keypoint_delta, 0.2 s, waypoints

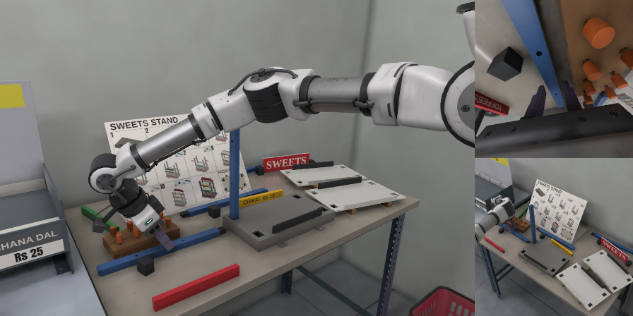R -168 427 682, 41 87 28, -56 0 83, 33. Base. Camera 457, 0 31 95, 100 -1 0

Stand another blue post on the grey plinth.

R500510500500500500500500500 B500500500
